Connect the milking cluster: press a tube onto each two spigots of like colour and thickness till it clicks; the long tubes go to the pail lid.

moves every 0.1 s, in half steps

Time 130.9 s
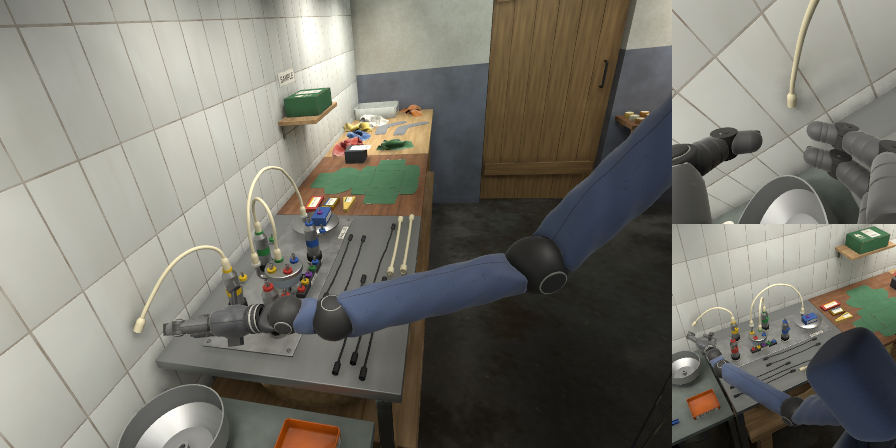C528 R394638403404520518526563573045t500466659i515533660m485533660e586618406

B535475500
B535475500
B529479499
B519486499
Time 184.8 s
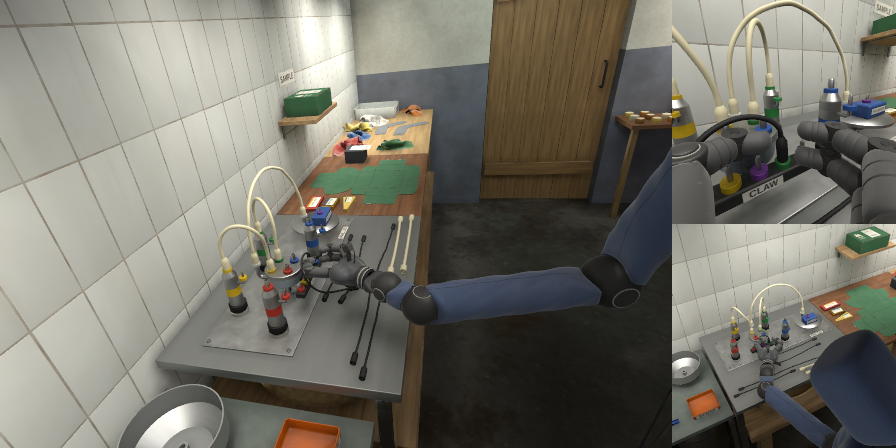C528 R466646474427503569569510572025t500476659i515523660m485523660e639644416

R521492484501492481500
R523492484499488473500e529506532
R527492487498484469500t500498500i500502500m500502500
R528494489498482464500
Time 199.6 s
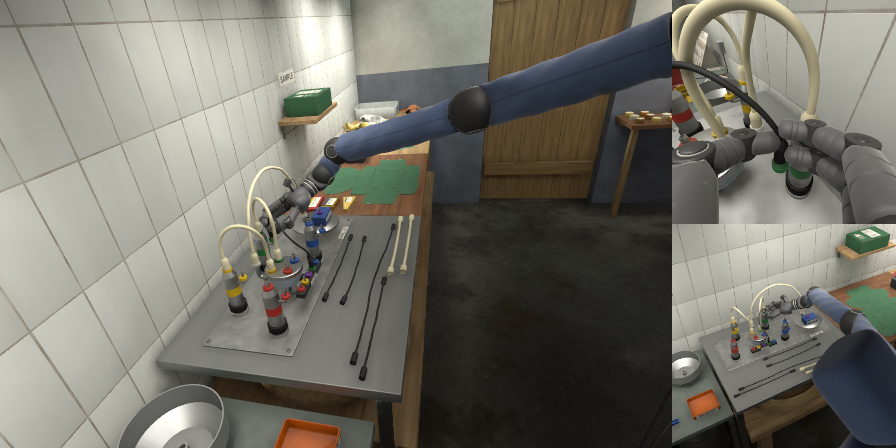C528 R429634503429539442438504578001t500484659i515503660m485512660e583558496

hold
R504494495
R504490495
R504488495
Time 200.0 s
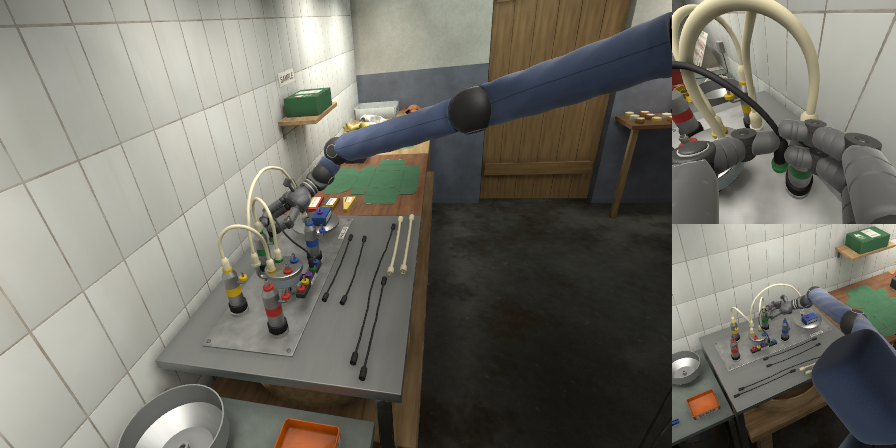C528 R429634503429539442438505578001t500484659i515503660m485512660e584558497

hold
hold
R503488494502500503500
R506490494502498508500
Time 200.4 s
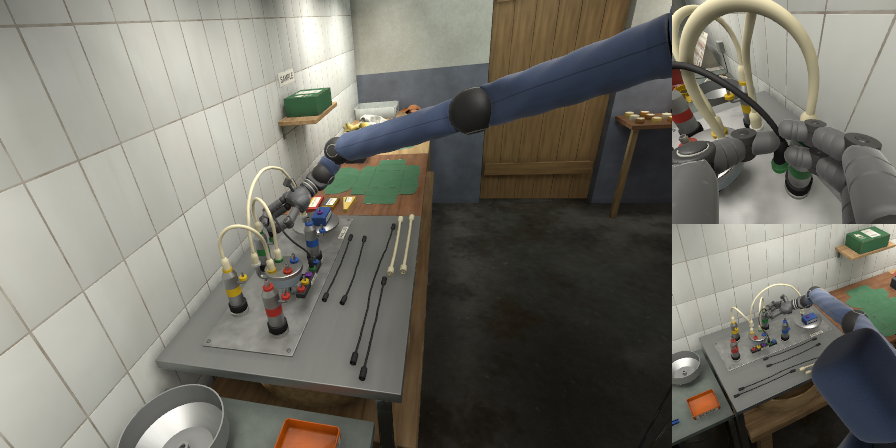C528 R429634503429539442438504578001t500484659i515503660m485511661e585558498

R506490494500498509500
R504492495
R504496495
R503500494502500499500
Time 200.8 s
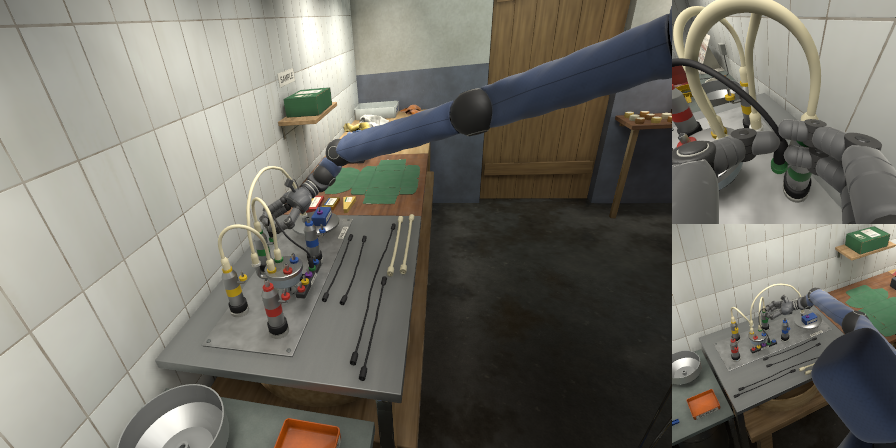C528 R429634503428537441437502578001t500484660i515503660m485511661e585559498

R503506494
R503510494
R504514495500500500500
R504518495
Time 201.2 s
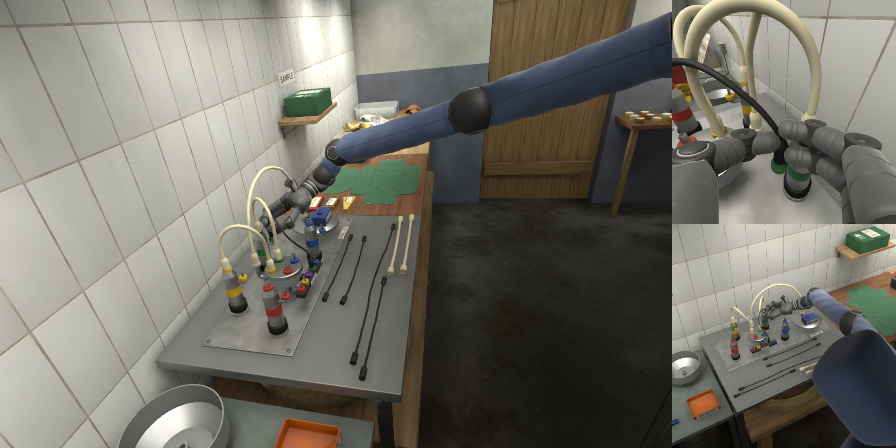C528 R429634502428537441437502578001t500484659i515503660m485511660e583558495

R504522495
R504526495
R504530495
R504534495
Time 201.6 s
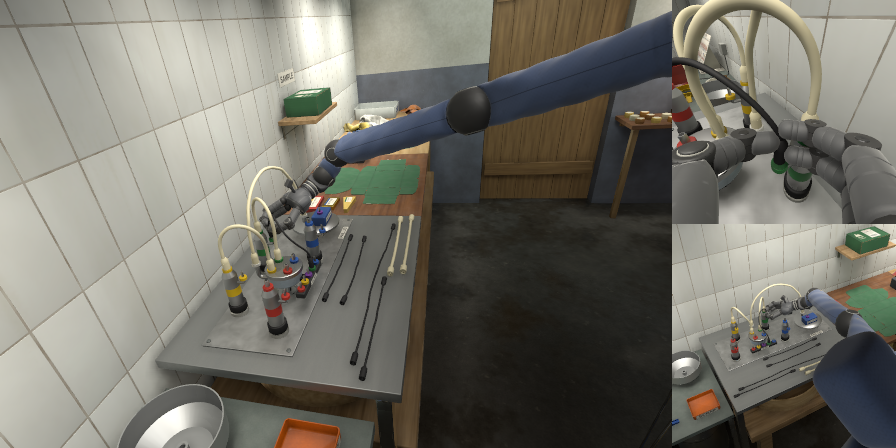C528 R429634502428537441437502577001t500484659i515503660m485511660e580558492

R503500498500500500500
hold
hold
R504498495
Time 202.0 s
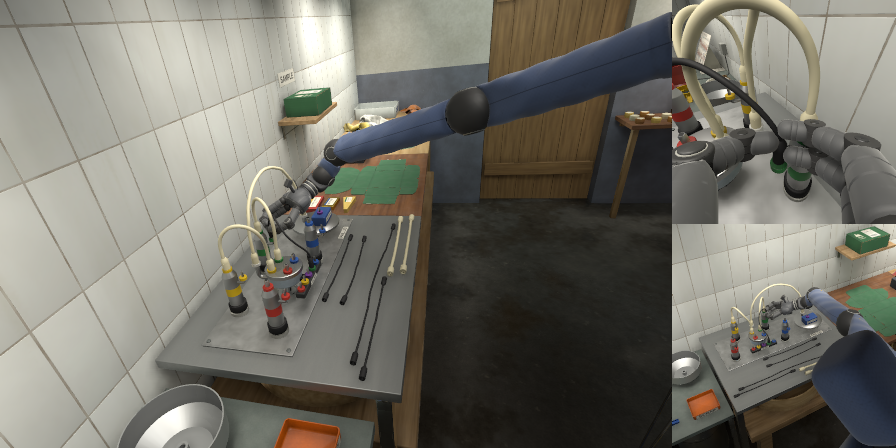C528 R429635503429537440437503577001t500483659i515502659m485510660e581558494

hold
hold
R506492494
R506486494503502501500
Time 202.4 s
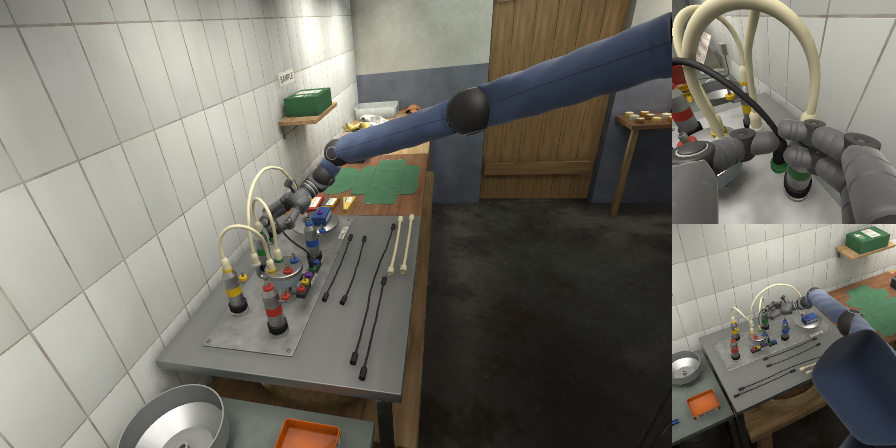C528 R429634503429537441437502577001t500483659i515503660m485511660e582558495

hold
hold
hold
R508490493
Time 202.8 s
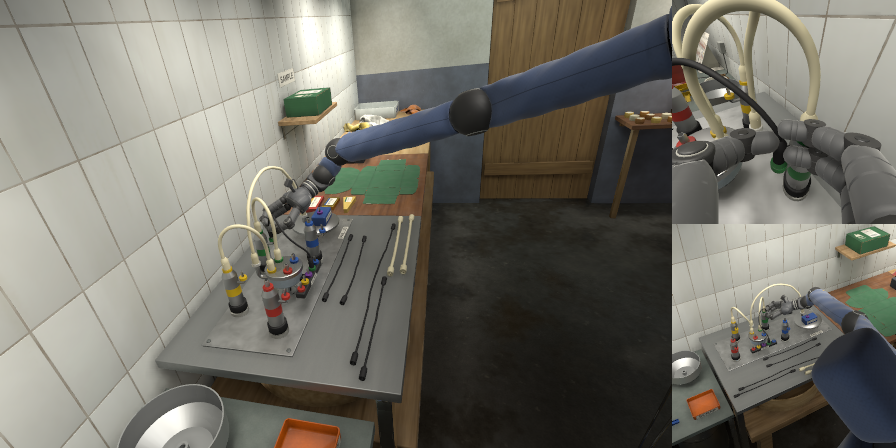C528 R429634503428538441437502578001t500483659i515503660m485511660e585559498

hold
hold
hold
R509490495
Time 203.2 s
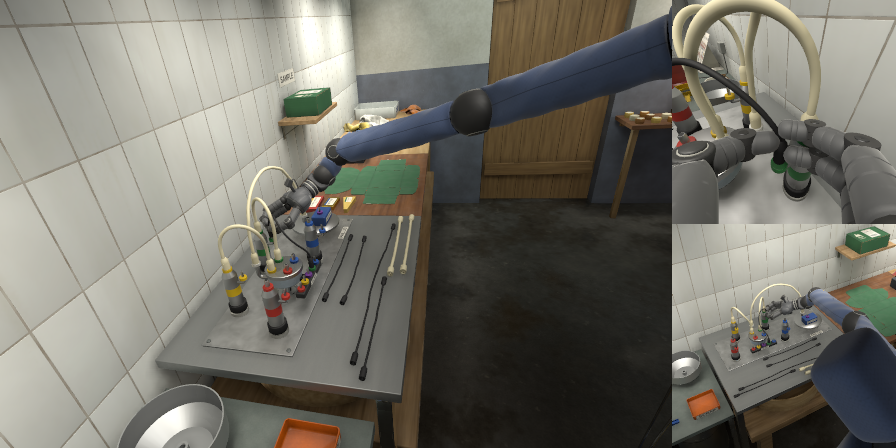C528 R429634503428538441437502578001t500484660i515503660m485511661e586559498

hold
hold
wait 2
Rt500521486i500487490m500484490
Rt500510493i500500496m500495495
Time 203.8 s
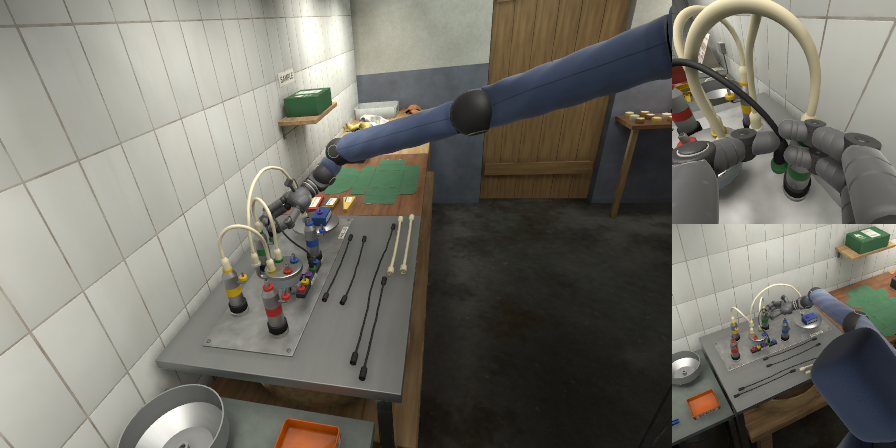C528 R429634503428537441437502578001t500484660i515504660m485511661e586559498

Rt500498497i500513499m500506498
Rt500494499i500516500m500509499
Rt500493500i500515500m500509500
Ri500508501
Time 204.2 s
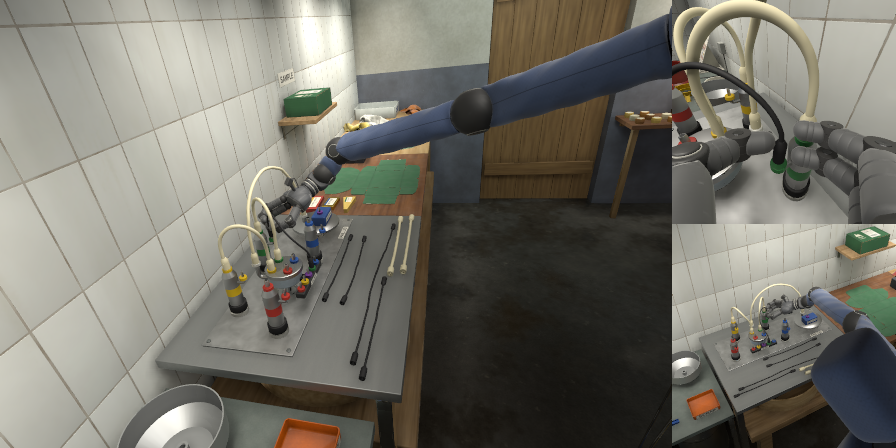C528 R429633503428537441437501578017t500479658i515519659m485519660e586559499

Rt500499500i500502500m500502500
hold
R507498492t500501500i500499500
R506500490501500497500
R505500488501500495500
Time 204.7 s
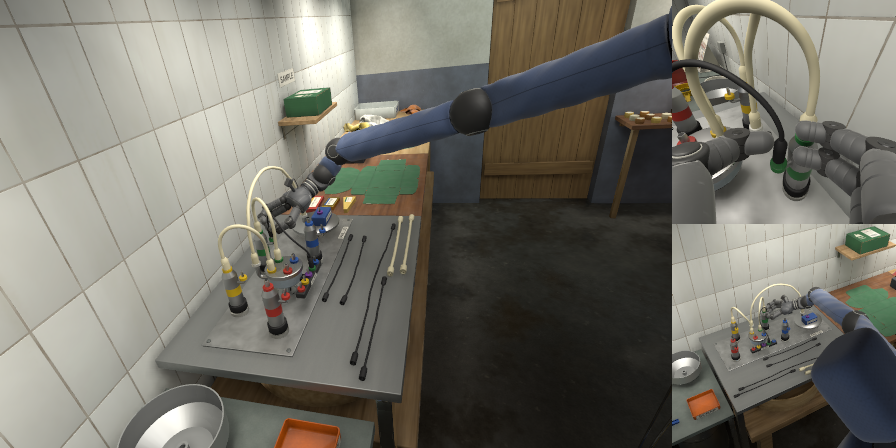C528 R429634503428538441437502578020t500478658i515521660m485521660e585559498

R506498490
R508498491501500497500
hold
hold
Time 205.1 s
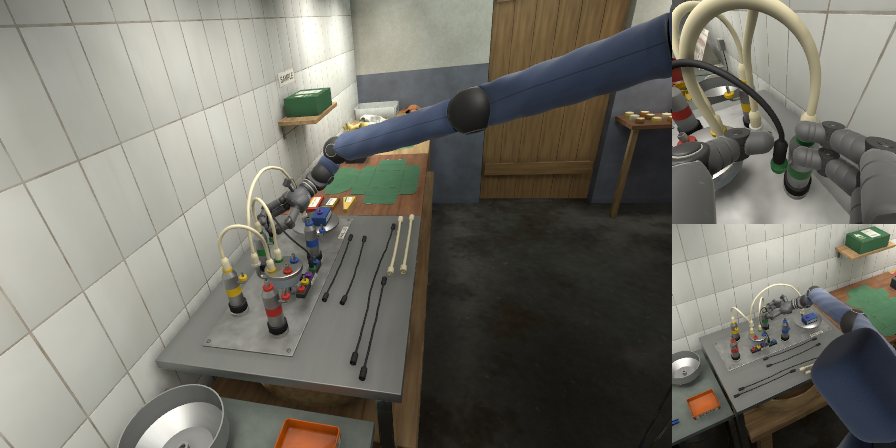C528 R429634502429540442437502578020t500478658i515520659m485521660e584558497

Ri500500501
Rt500505500i500496500m500495500
hold
Rt500501500i500495500
Rt500498500i500496500m500495500
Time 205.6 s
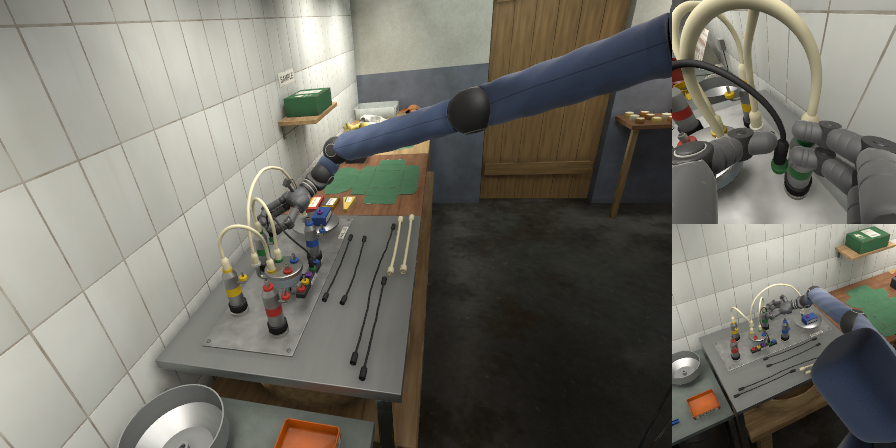C528 R429634502429540442437502578013t500481659i515516660m485516660e584558497

Ri500496500
Ri500495500m500495500
Rm500495500
Ri500495500m500501500
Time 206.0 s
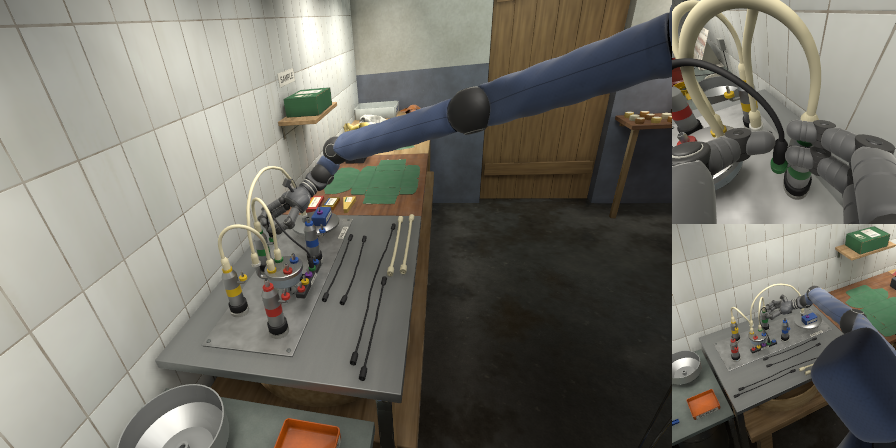C528 R429634502429540442437502578010t500479659i515511660m485512660e584558497

Ri500495500m500501500
Rt500510495i500495497m500493496
Rt500518490i500490493m500485492
Rt500520489i500488492m500484491
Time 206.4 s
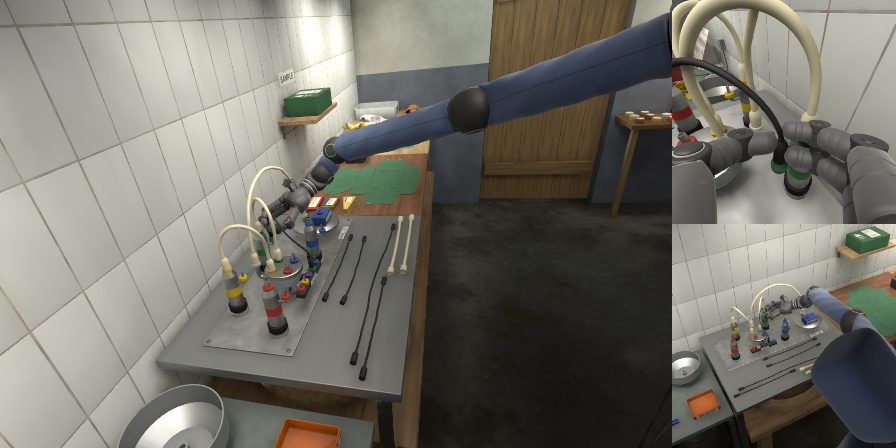C528 R429635502429540442437503578004t500482657i515507658m485511659e584558497

Rt500514493i500491495m500487494
Rt500511495i500494497m500489495
Rm500488495
Rt500514493i500491495m500486493
Rt500516491i500489494m500484492
Rt500518490i500488493m500483491
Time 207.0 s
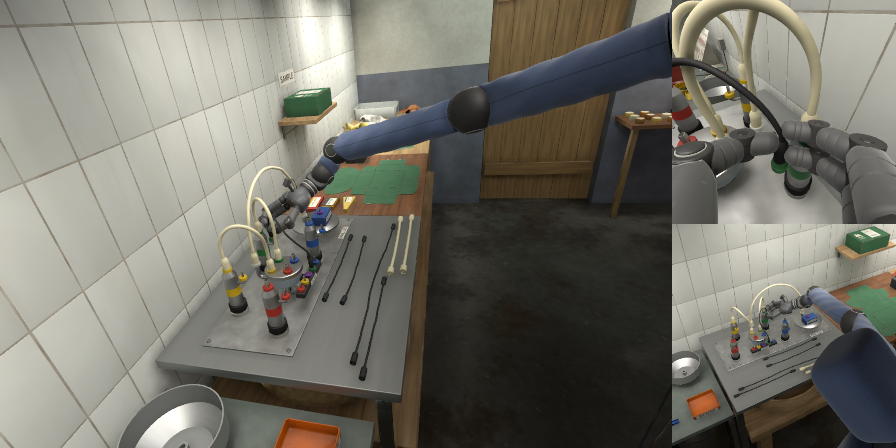C528 R429634502429540442437503578002t500484658i515506659m485511660e584558497

Rt500521487i500486491m500480489
R508496491504498502500i500486491
R508496491507496505500
R508496491508496507500t500521487m500479488
R508496491507498505500i500486491
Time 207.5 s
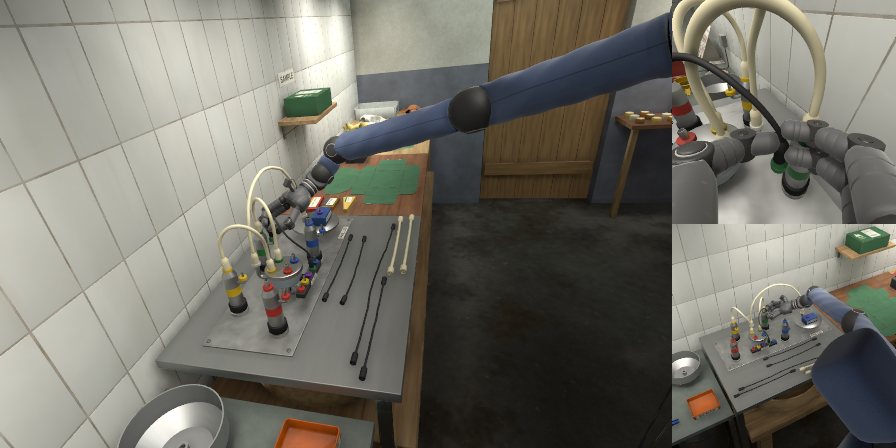C528 R429634502430541442436498576002t500484658i515505659m485511661e585558498

R508500493505498504500
R508502493t500520488i500487492m500480489
R507506492i500487491
R507512492t500521486i500486490m500479488
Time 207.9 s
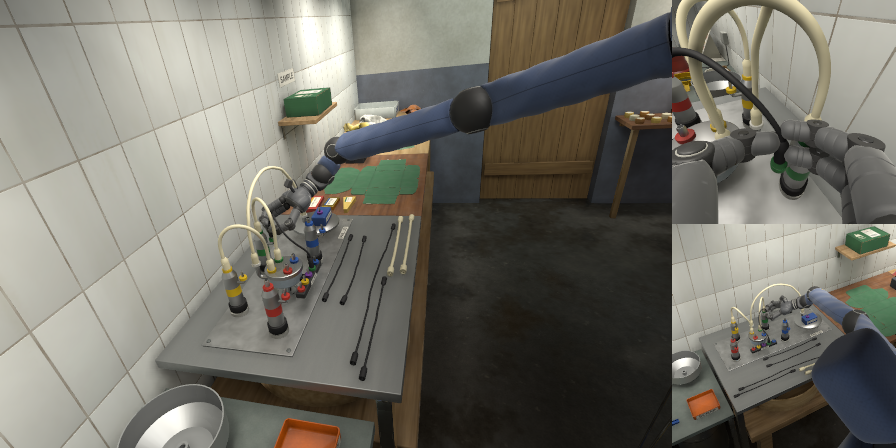C528 R429635502429540442435495576002t500484658i515505659m485512661e585558498

R506516494
R506518494
R508522493
R508524493
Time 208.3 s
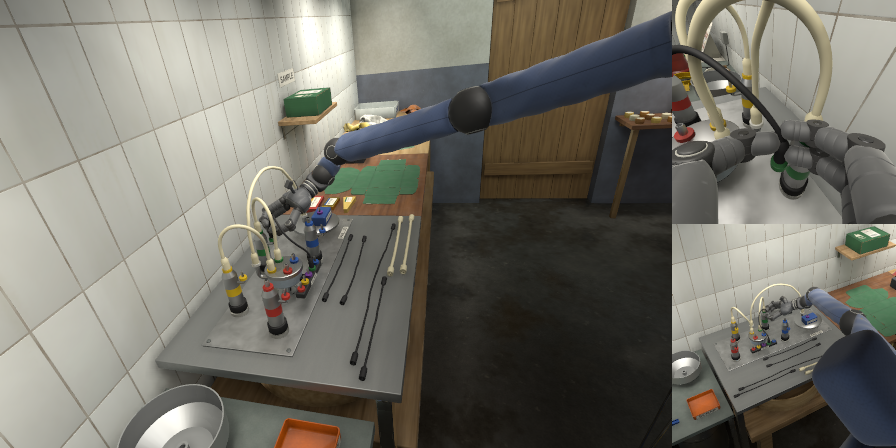C528 R429635502429540442435495576002t500484658i515505658m485512661e583558496

R506526494
R506522494
R505526493
R505530493
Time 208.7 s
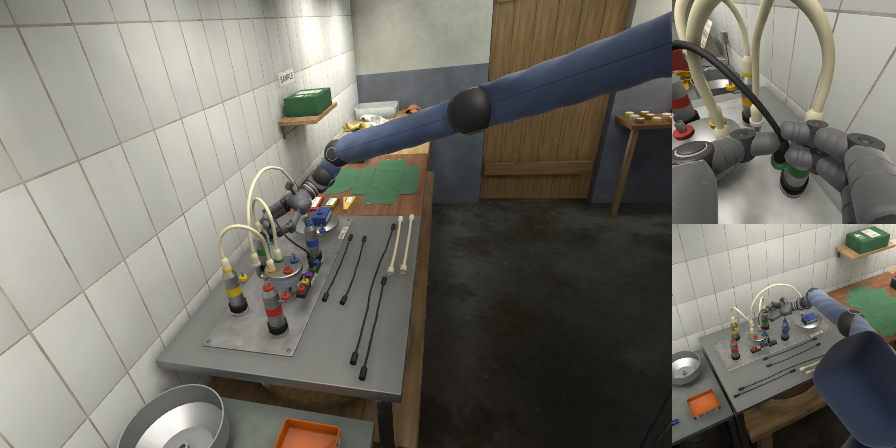C528 R429636502429540442435495576002t500484657i515505658m485512661e581558494

R505534493
R502502499500500500500
R502500499
hold
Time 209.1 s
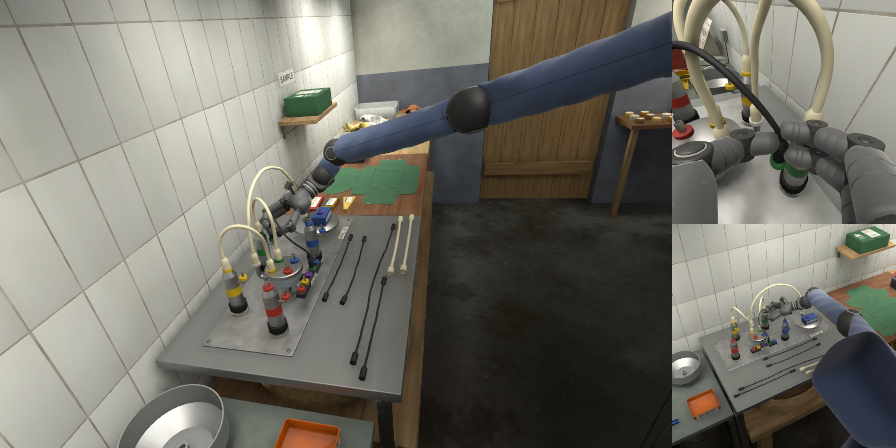C528 R429636502430541442435495576002t500483657i515504658m485511660e581558494

hold
hold
hold
R502496496
R502492496
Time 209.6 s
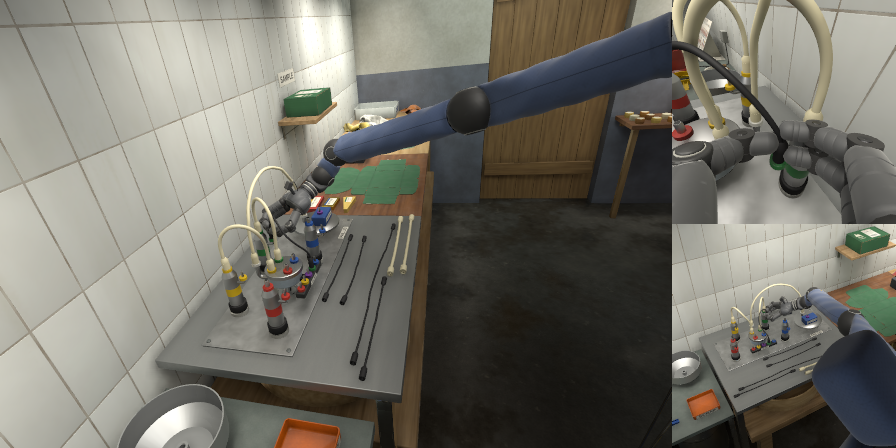C528 R429636502430541442435495576002t500483657i515504658m485510660e582558495

R504490495
hold
hold
R504490495
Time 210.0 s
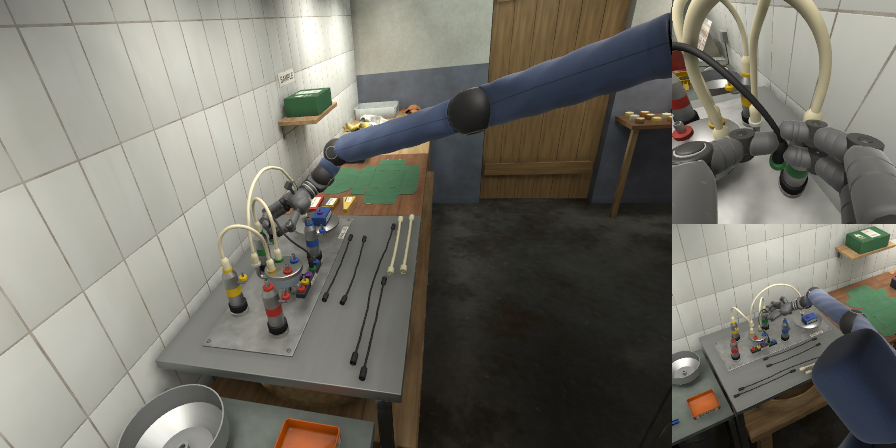C528 R429636502429541442435495576002t500483658i515504658m485510661e584558496

hold
hold
R509492495
hold
R507492496500500500500
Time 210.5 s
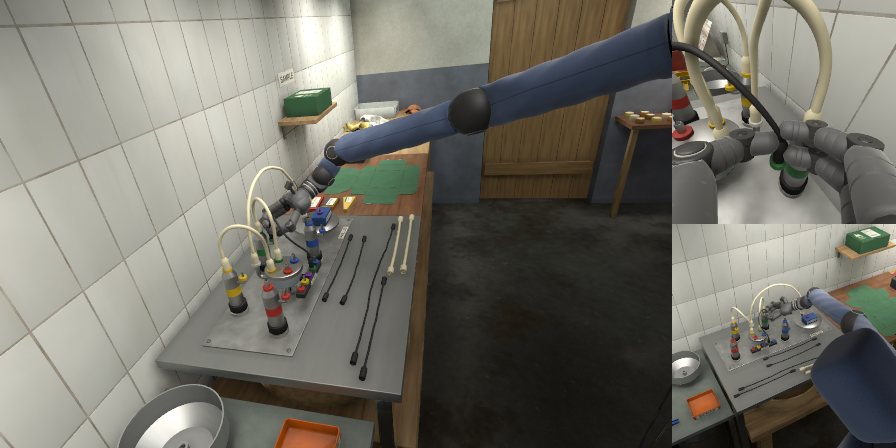C528 R429636502429540442435495576001t500483658i515504658m485510661e585559497

hold
R509490495
hold
hold
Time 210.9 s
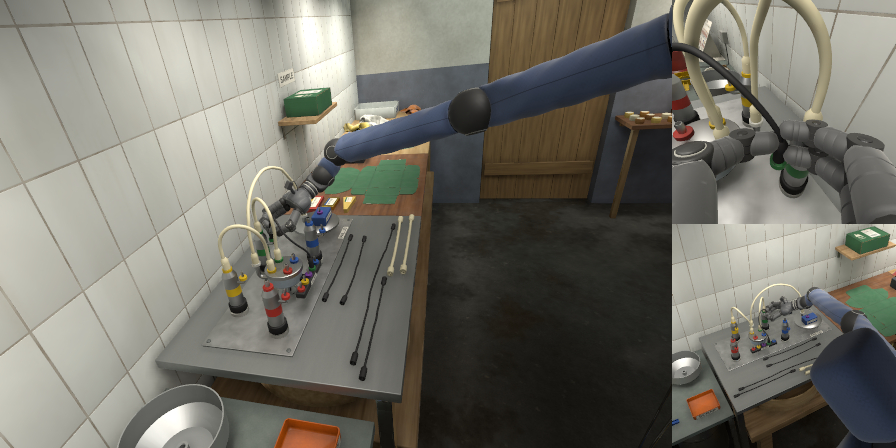C528 R429636502429540442435495576001t500483658i515504658m485511661e585559497

hold
Rt500522487i500487492
R504490495t500514491i500495495m500488492
R502490496501500502500t500501499i500509500m500502497
Rt500493501i500518501m500511499
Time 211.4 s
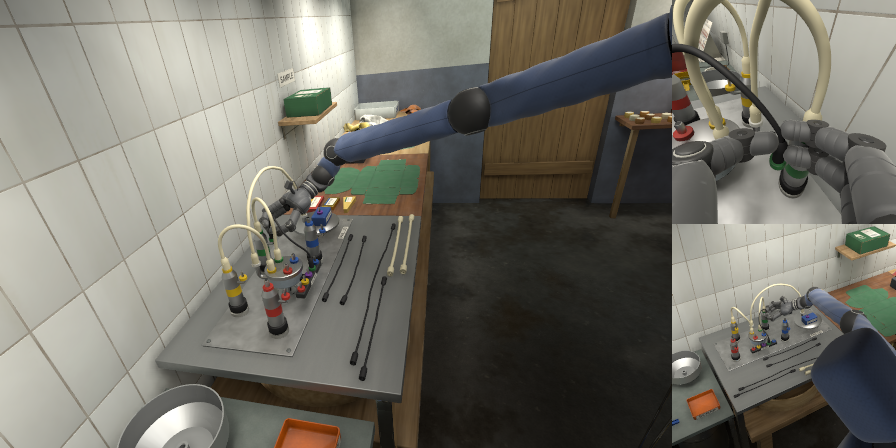C528 R429636502429540442435495576004t500482658i515507659m485511660e584558497

Rt500493502i500517502m500513500
Rt500493501m500511501
Rt500496500i500504501m500504501
R509494492t500500499i500504501m500501500
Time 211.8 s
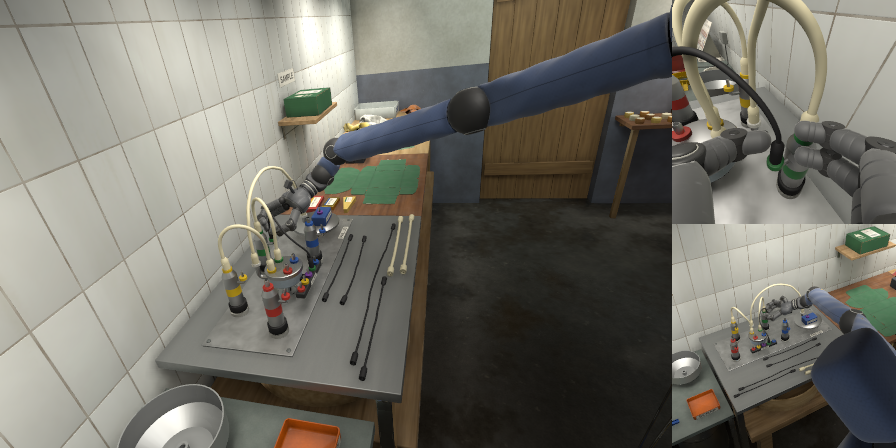C528 R429635503429540442435494576025t500474659i515520659m485523660e583558496

hold
Ri500504502
Ri500504502
hold
R509496492i500504502
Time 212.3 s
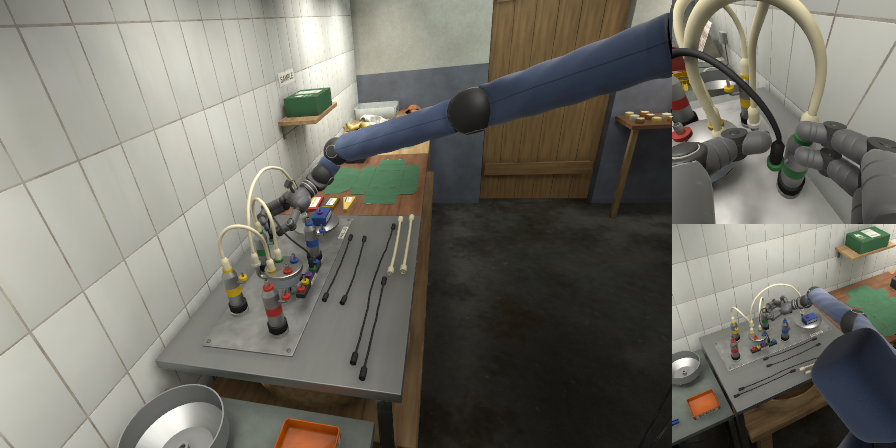C528 R429635503429540442435494576024t500476658i515522659m485523660e584558497

R510494494i500504502
R515492498i500504502
R519488501
R525484504i500499500
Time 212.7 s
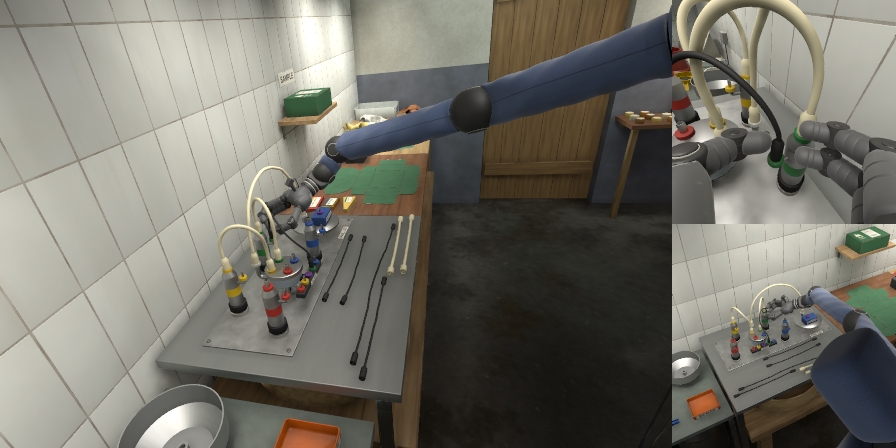C528 R430634504429540442435494576026t500476658i515525661m485523660e586558499

R528480509i500498499
R532478512
R529482506502502503500
R526482508507504508500i500499500
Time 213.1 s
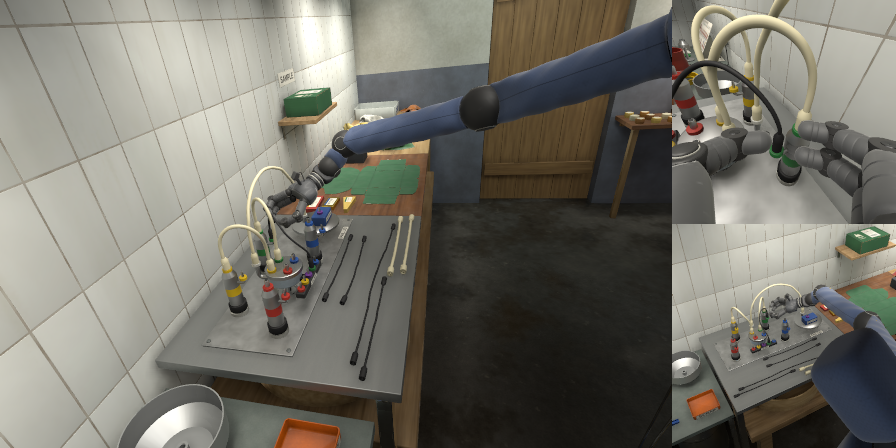C528 R435631507428540444436492576025t500476658i515524660m485523660e595559506

R526480508511506512500
R527474510515508514500e568516542
R529472511516510516500e574508545
R529468511520512519500e576500544
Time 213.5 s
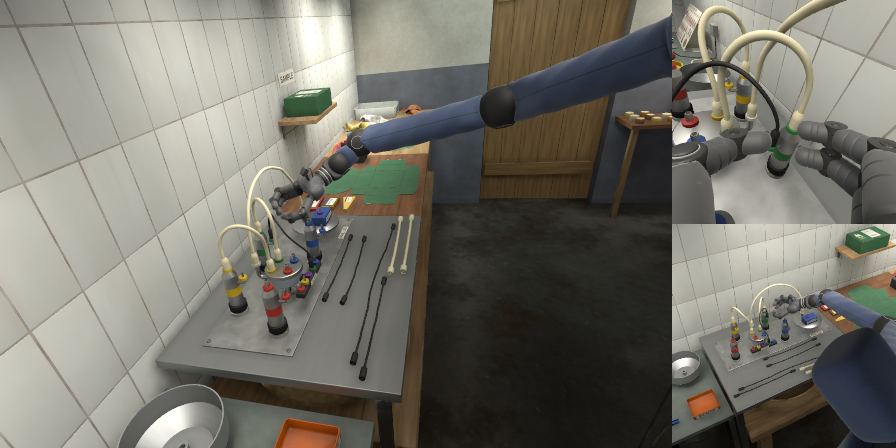C528 R440626510421538453442478578025t500476658i515523660m485523660e612562517

R531468510524514521500e573494544
R534468511525518523500e572490542
R535470510527520524500
R538470510531522522500
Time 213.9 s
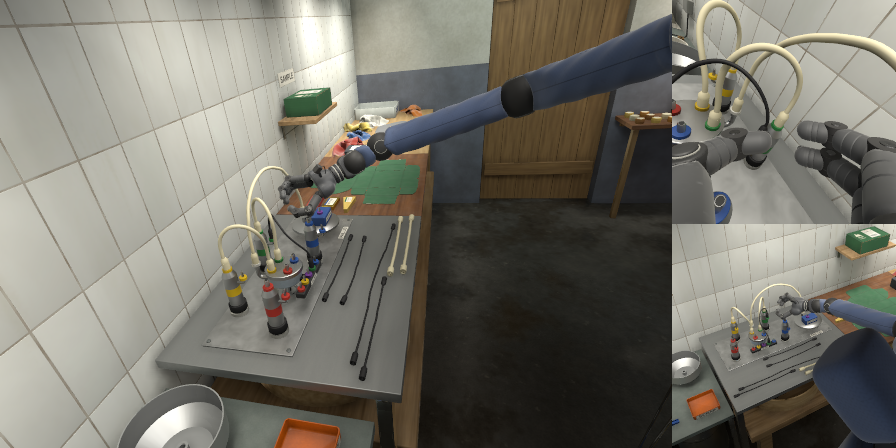C528 R446621513410533471458454578025t500476658i515523660m485523660e629559528

R538472510532524521500
R538474510533526518500
R538480510531526514500
R538482510532528512500
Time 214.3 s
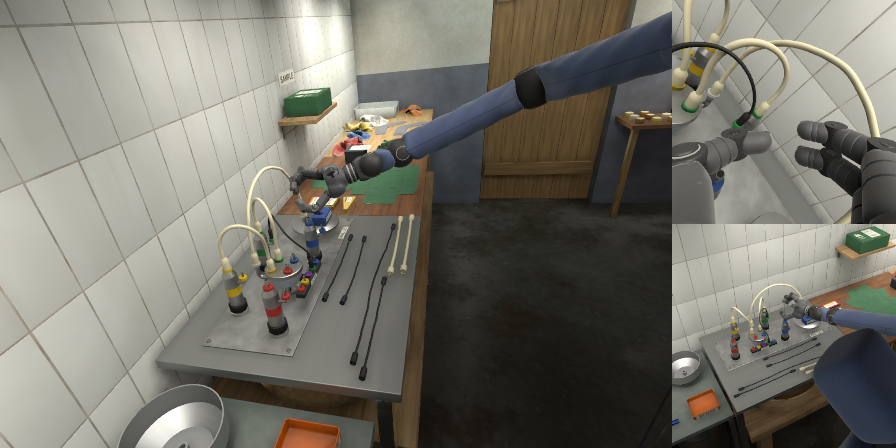C528 R454616517404526495478433571025t500476658i515523660m485523660e640555533

R539484512533528509500t500499500i500501500m500501500
R541486511531530506500
R542488513530530504500e507504501
R544490512531532501500
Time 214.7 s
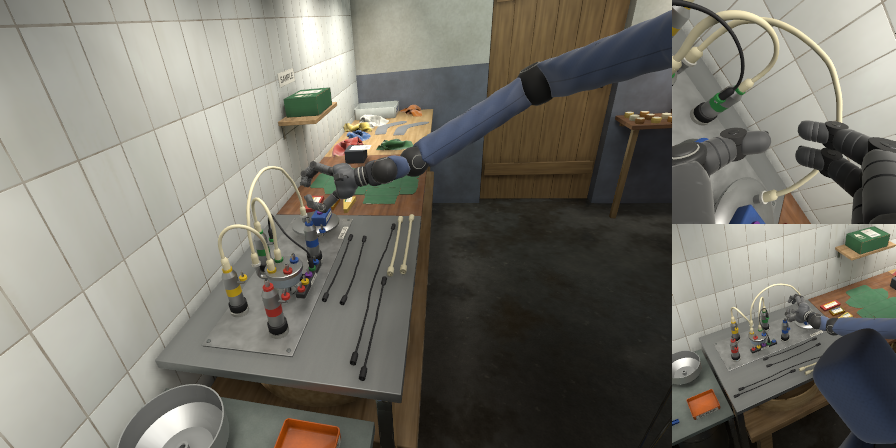C528 R462614521405521521494418556027t500475658i515524660m485524660e644553535

R545492514530532497500i500501500m500501500
R546498515528534493500
R547498517526534490500
R547502517524534486500
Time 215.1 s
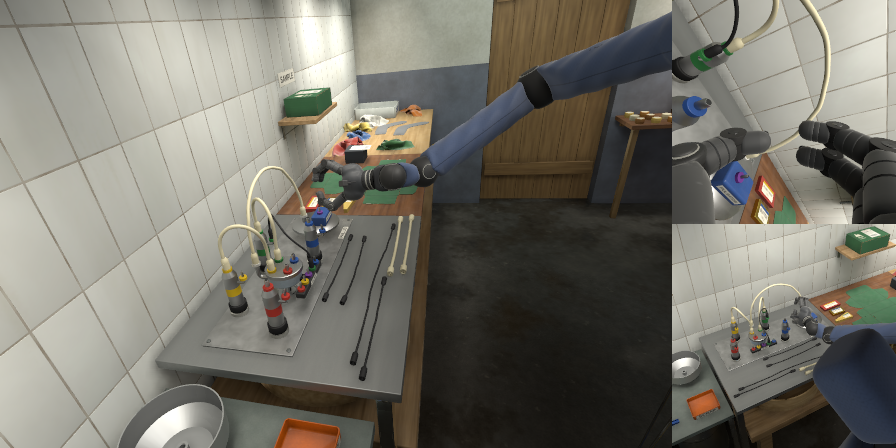C528 R472613526414520546500408540027t500475658i515524661m485524660e644555535

R540500514519530489500
R522500506
R505498501503506498500
R500496500
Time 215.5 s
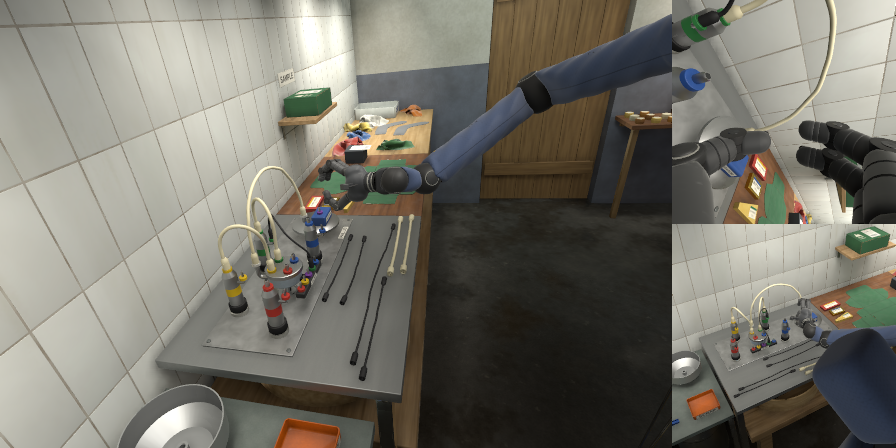C528 R476614528420521556499406534027t500475658i515524661m485525660e643559533

hold
R512498500502506496500
R531502510509518488500e487506494
R547506517514528480500
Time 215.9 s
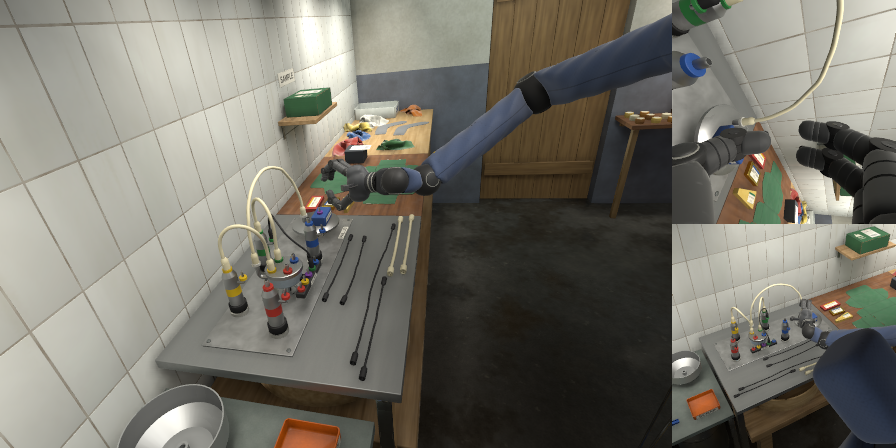C528 R480615530426523563496405530027t500475658i515524661m485525660e641559533

R554510522513532474500
R557516523509532472500
R559516526506530469500
R559520526500526468500e514522497
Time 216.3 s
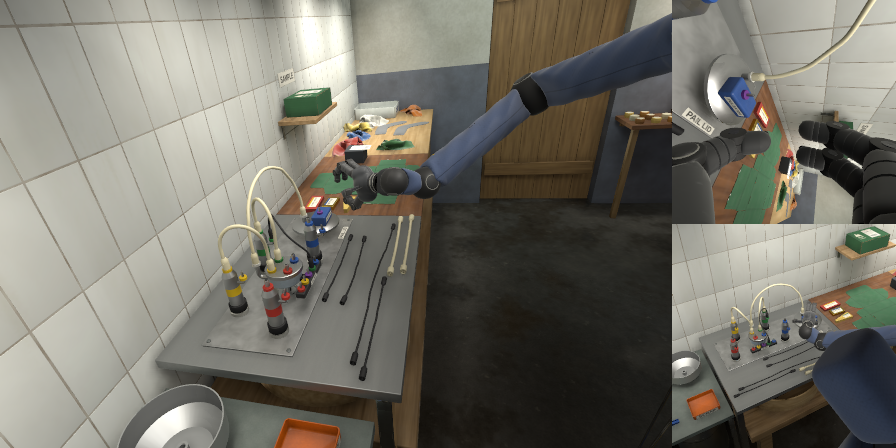C528 R492619536446532578482405527027t500475658i515525661m485525660e639559531

R556522526496524468500e530542492
R555522524494520469500e541576479
R553524525491516468500
R554528527488514467500
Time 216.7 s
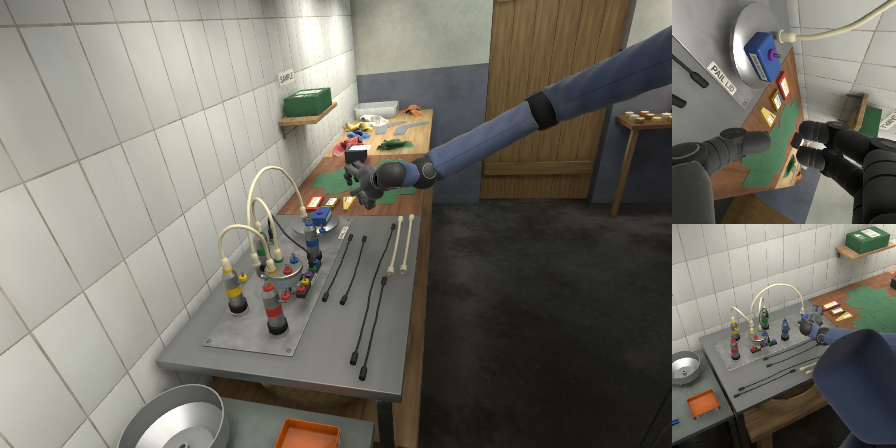C528 R504625541465547581465413535027t500475658i515525661m485525660e647571529

R554530529485512469500
R552528530483508470500
R552532530480504470500
R550532531479502471500
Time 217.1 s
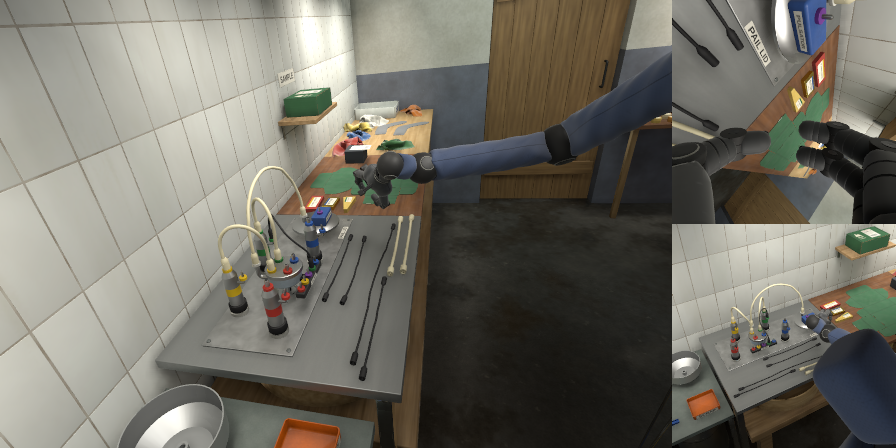C528 R515633548481564575448429548027t500475658i515525661m485525660e656595516

R550536531477500472500
R547536531475496473500
R545538530472494475500
R544538528470492476500
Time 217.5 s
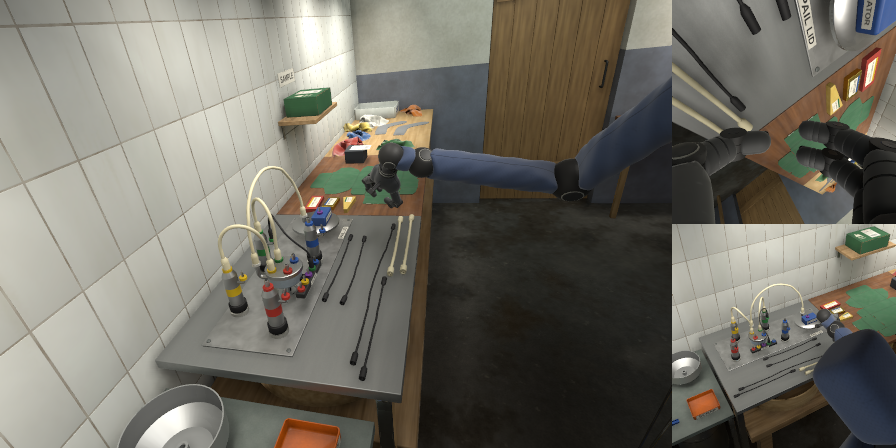C528 R526643555493580559434452558027t500475658i515525661m485525660e657615496

R541538527471490477500
R539538528469486478500
R536538528469484481500
R533538525467482482500
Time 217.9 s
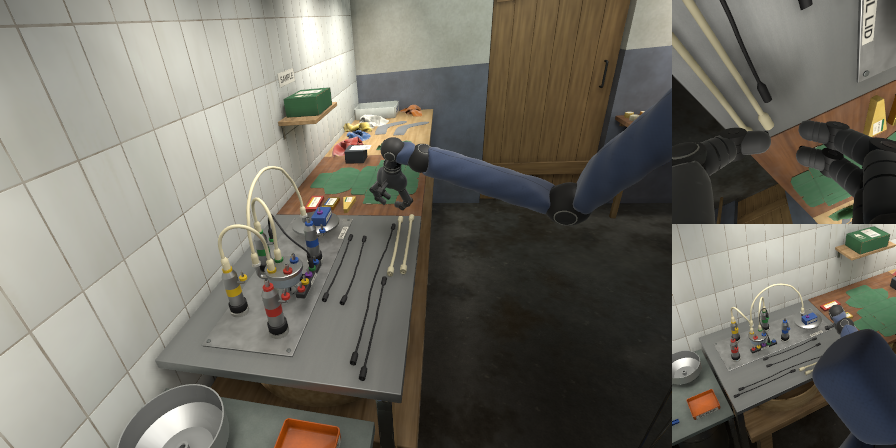C528 R535653561501592538422477558027t500475658i515525661m485525660e647626479

R528538525467482482500
R525536523468480484500
R521532520467480487500
R518528515468480488500
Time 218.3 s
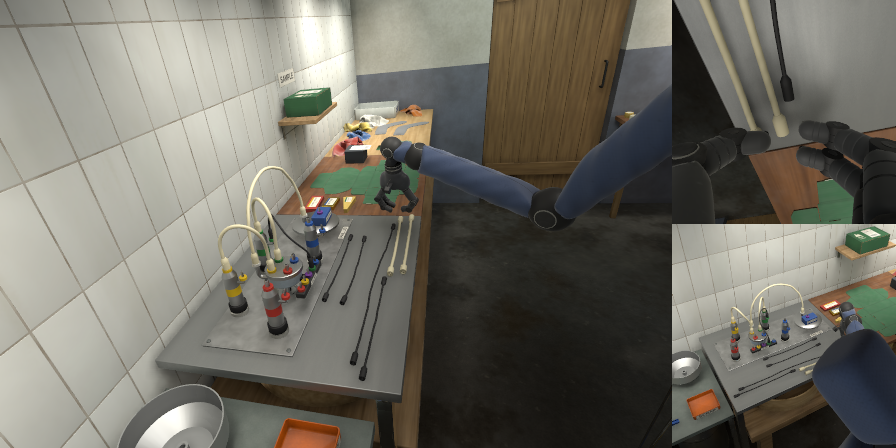C528 R540662565508599515412500548027t500475658i515525661m485525660e633625472

R513520511473482490500
R508514507477484492500
R505508504481486495500
R504504500486490496500
